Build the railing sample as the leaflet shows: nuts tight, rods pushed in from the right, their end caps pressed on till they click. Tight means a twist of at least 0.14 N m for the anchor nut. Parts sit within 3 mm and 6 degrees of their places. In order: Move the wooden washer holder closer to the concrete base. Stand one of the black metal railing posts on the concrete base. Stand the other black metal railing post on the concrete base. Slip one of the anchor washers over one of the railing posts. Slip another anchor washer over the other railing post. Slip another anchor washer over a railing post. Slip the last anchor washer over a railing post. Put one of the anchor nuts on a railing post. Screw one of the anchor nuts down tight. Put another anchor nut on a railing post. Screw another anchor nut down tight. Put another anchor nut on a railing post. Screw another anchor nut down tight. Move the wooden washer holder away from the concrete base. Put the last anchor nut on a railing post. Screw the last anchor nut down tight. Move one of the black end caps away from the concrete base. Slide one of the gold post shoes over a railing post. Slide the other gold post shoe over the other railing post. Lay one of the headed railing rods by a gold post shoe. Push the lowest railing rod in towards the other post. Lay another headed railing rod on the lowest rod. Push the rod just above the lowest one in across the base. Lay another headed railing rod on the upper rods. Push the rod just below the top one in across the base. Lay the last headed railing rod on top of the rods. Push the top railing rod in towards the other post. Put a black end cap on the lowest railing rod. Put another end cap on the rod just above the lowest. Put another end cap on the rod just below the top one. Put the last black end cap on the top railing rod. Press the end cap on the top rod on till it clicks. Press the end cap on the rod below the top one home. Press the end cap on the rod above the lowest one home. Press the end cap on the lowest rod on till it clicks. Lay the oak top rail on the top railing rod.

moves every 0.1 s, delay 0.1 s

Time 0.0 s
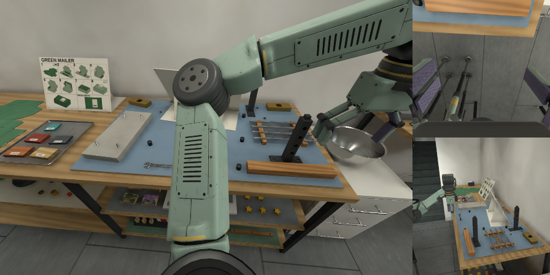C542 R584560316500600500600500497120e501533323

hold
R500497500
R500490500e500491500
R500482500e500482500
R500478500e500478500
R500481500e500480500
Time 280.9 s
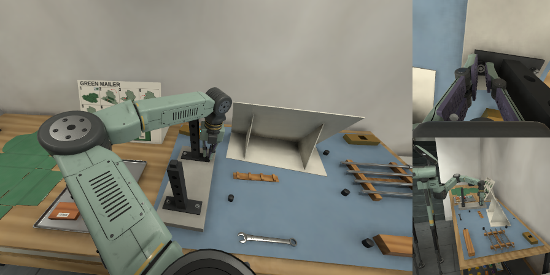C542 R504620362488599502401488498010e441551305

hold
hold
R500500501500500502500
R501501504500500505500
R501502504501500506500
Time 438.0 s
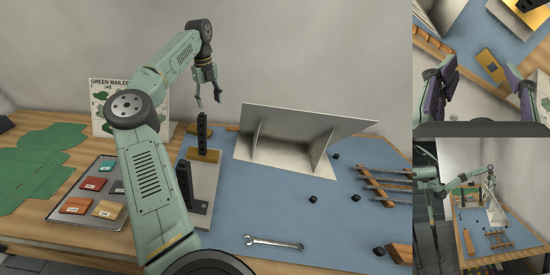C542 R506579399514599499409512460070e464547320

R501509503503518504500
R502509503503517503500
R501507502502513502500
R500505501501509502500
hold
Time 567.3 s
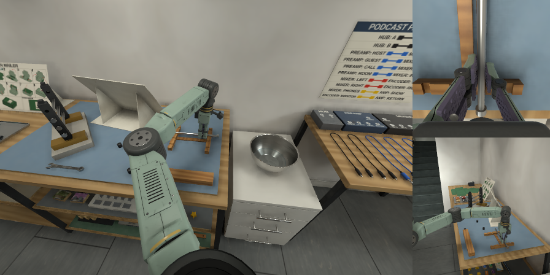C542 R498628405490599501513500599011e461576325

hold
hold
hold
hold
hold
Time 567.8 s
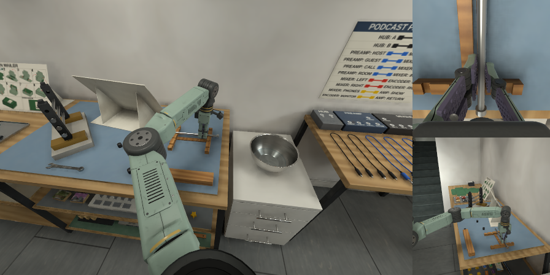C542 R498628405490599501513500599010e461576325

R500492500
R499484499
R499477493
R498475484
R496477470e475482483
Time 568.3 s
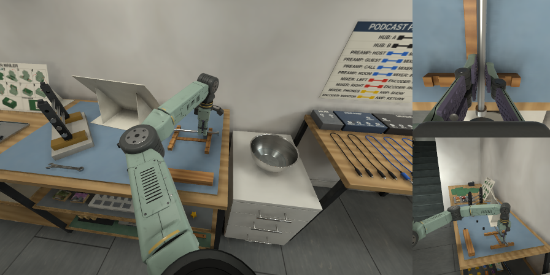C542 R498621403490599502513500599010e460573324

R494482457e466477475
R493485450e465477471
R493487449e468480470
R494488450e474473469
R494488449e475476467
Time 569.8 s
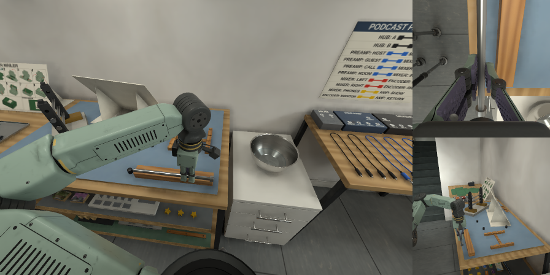C542 R488607324490599502513499599010e421554273

R498505480
R499503488
R499501494
hold
R500500500
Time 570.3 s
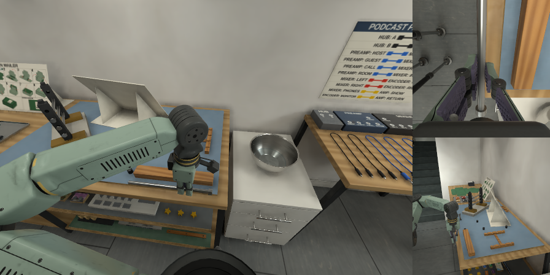C542 R487609316490599501513500599010e418556265

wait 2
B500501500
B500503500
B501505500
B501507500
B502509500
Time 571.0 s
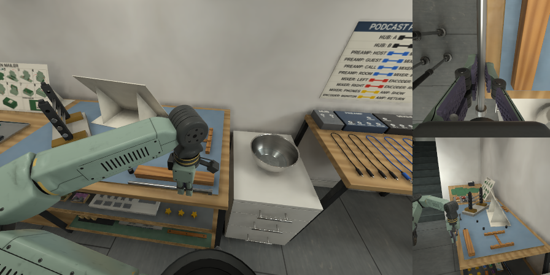C542 R487609316490599501513500599010e418556265

B502511500
B502513500
R500500500 B502515500
B503517501
B503519501
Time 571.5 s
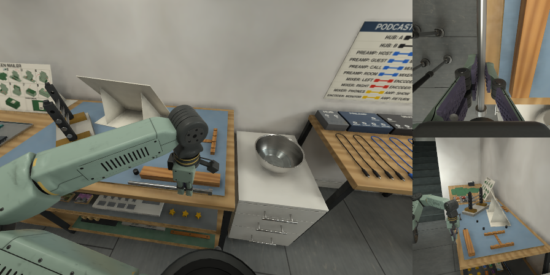C542 R487609316490599501513500599010e418556265

B503520500
B504522500
B504524500
B504526500
B505528501
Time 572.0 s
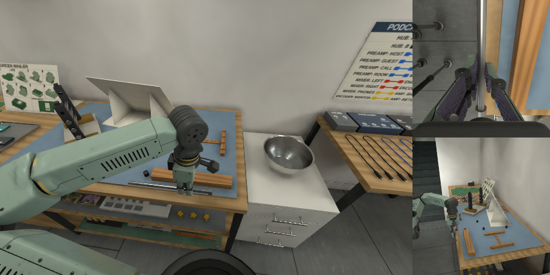C542 R487609316490599501513500599010e418556265

B505529501
B505530500
B505532500
B505534501
B506535501
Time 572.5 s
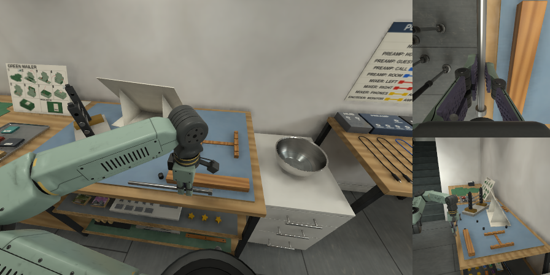C542 R487609316490599501513500599010e418556265

B506537500
B506537500
B506538501
B507540501
B507541501
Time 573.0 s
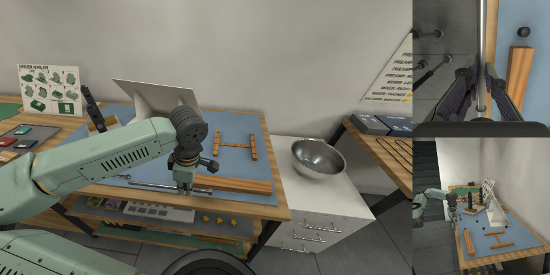C542 R487609316490599501513500599010e418556265

B507542500
B507542500
B507543501
B507543501
B507543500
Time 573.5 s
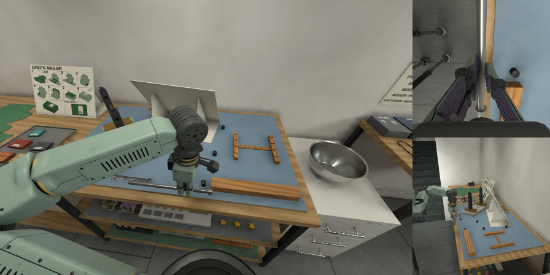C542 R487609316490599501513500599010e415556265

B507545500
B507546501
B508546501
B508546501
B508546501
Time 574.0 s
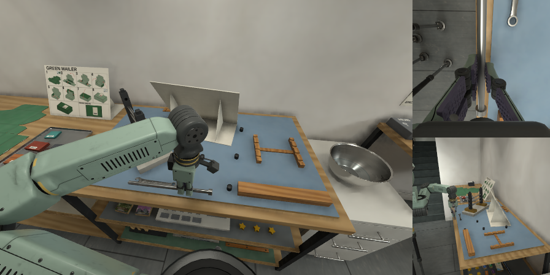C542 R487609316490599501513500599010e418556265

B507547501
B507546500
B508546500
B508545501
B507545501
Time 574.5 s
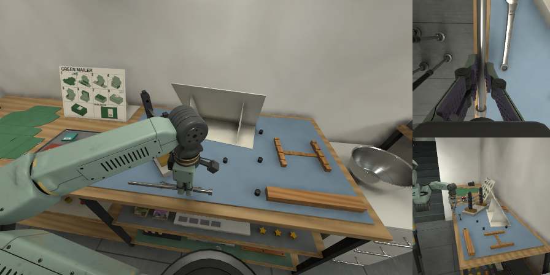C542 R487609316490600501513500599010e418556265

B507545501
B507545500
B507544500
B507544501
B507542501
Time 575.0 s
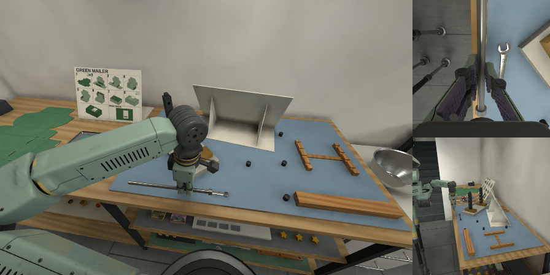C542 R487609316490599501513500599010e418556265

B507541501
B507540500
B507539500
B506539501
B506538501
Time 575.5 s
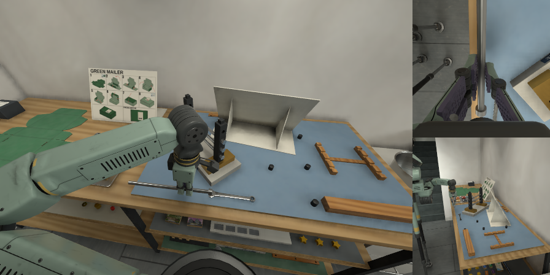C542 R487609316490599501513500599010e418556265

B506536500
B506534500
B505533501
B505532501
B505531500
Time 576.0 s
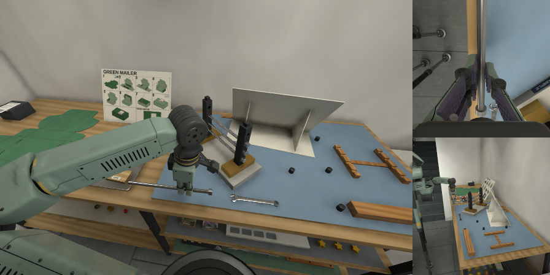C542 R487609316490599501513500599010e418556265

B505529500
B505528501
B504526501
B504524500
B504522500
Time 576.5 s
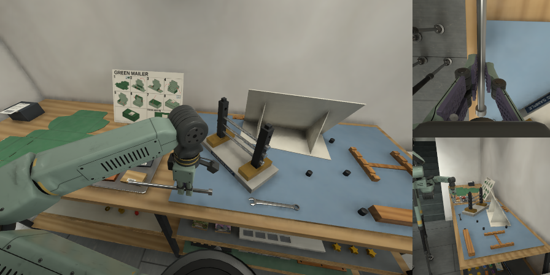C542 R487609316490600501513500599010e417556265

B503520500
B503519500
B503517500
B502515501
B502513501
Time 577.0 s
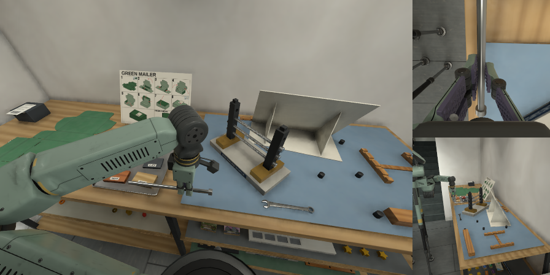C542 R487609316490600501513500599010e418556265

B502511500
B502509500
B501507500
B501505500
hold
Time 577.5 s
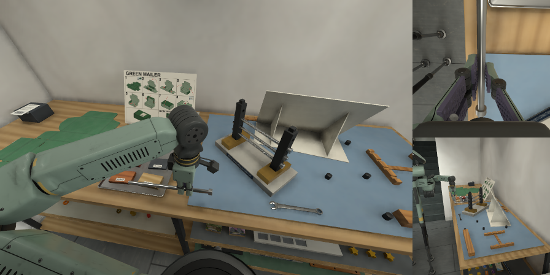C542 R487609316490600501513500599010e418556265

hold
hold
hold
hold
R504493501501502499500
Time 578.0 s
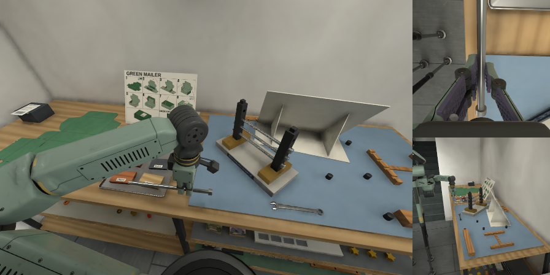C542 R487609316490599501513500599010e418556265

R508483502501504498500
R514470504502506497500
R520461504503508496500
R525455500504509496500
R527455496504509496500
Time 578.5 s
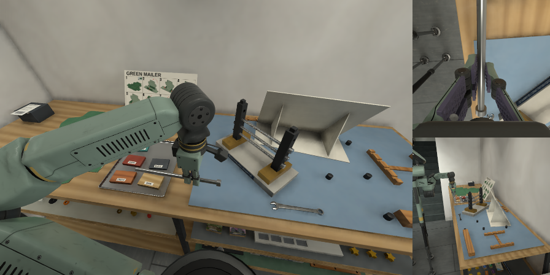C542 R494595317496600506523495597010e420553268

R529456494504508495500
R531458493504508495500
R534460492505509495500
R537462491505509495500
R540464490505508495500e519475514
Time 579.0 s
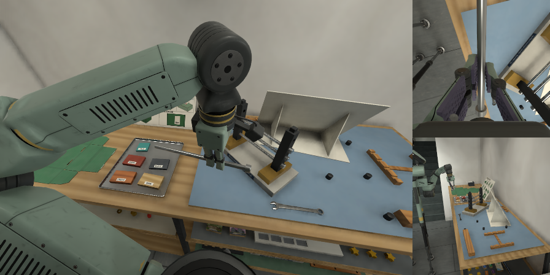C542 R511571313506599515538483591010e426543276

R541468490505508496500e521474513
R543472490505508496500e523477518
R544476490505508496500e526486530
R538483491505507496500e525495533
R531488492504505497500e524500532
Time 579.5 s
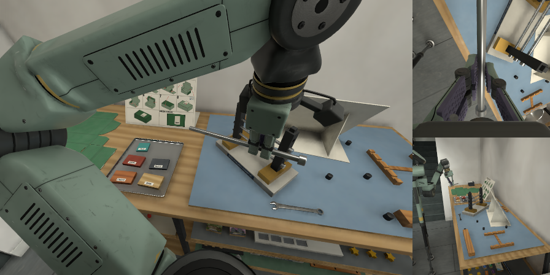C542 R534556307516596523549472583010e439530286

R521493495503503498500e517499521
R513496497502502499500
R506498498
R502499499500501499500
hold
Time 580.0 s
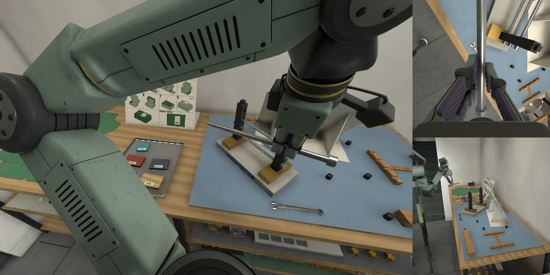C542 R543553305519595526552468579010e447529295

hold
Re502504506
Re507511517
R500500501e511516525
Re514517526
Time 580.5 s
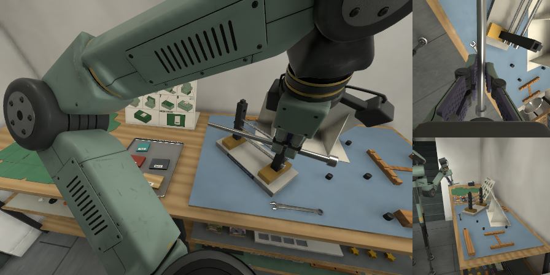C542 R543553305520595526552467579010e448531299

Re511513519
hold
hold
R508499498501501500500
R518498495502502499500
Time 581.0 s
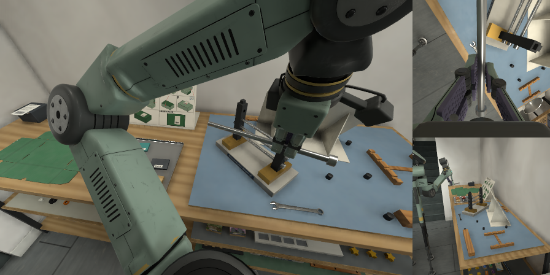C542 R543553305520594526552467579010e452537307

R532498492504504498500
R543498489506507497500
R550502488507508497500e541487516
R552507487507508497500e549495523
R551513487507508496500e552503526
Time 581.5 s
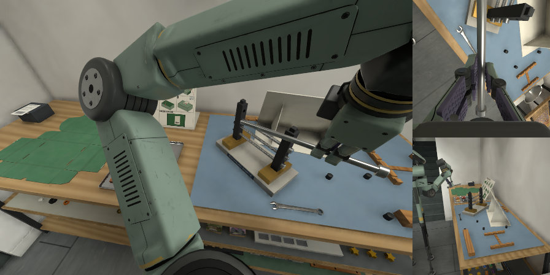C542 R564553300526591532559459570010e466529311

R549517488507508496500e552509524
R547522488507508496500e551512521
R545526489507508497500e552517519
R537527490507507497500e541514513
R530525492506506497500e533514510
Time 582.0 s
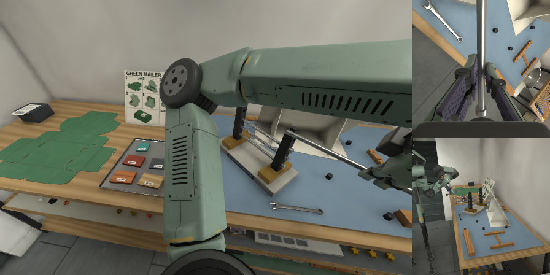C542 R589564294536585539565448555010e495533323

R521519494504505498500e527517510
R513513496503503499500e518512506
R507508498
R503503499
hold
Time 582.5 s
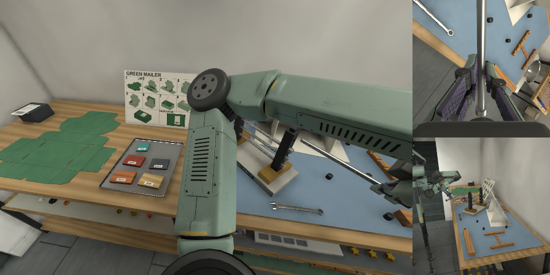C542 R598572292540582542567443548010e507539326

hold
R501505504
R502510509500501500500
R503515514
R503517515
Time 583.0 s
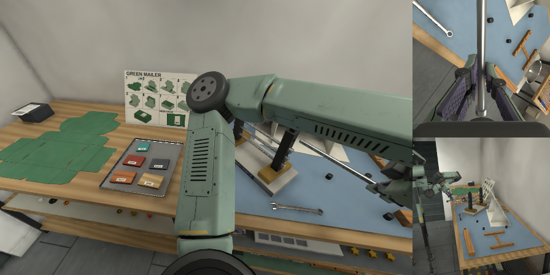C542 R599575294541582541567443547010e507540327

R503516514
R502512512500501500500
R499507510
R496502508
hold
